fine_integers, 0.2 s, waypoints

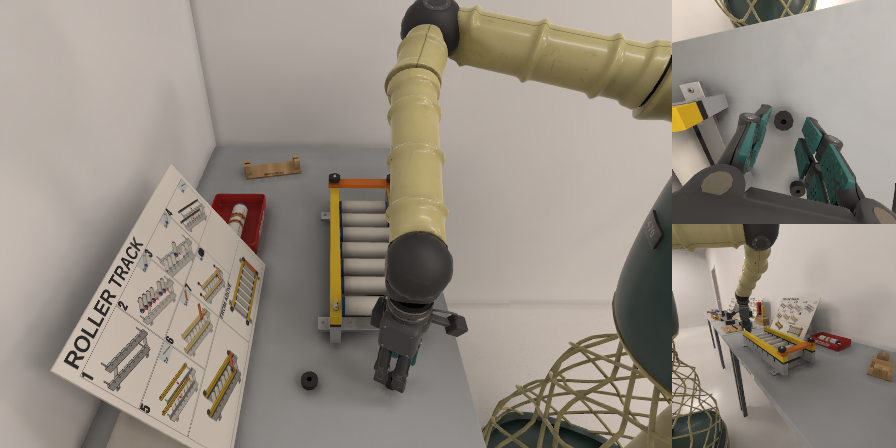R 499 185 59, 1 0 -100, 10 99 0, 42. Base. Camera 466 579 665, 27 -73 -63, -93 -36 2
49884,18493,5922,1605,31253,-30,4231,0,0,0

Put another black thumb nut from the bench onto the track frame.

49880,18491,4981,428,31292,184,4231,1,0,6
